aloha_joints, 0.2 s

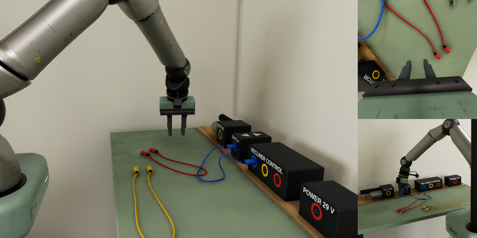R joints -7 42 33 96 -16 38 -41, 523 329 865, 4 24 -97, -99 12 -1, 32. Torso joints 476. Camera 296 -704 1160, 22 95 -23, 98 -22 0
[-0.120, 0.738, 0.569, 1.675, -0.287, 0.670, -0.707, 0.29, 0.476]

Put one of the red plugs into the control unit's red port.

[-0.098, 0.757, 0.629, 1.683, -0.304, 0.696, -0.825, 0.29, 0.476]
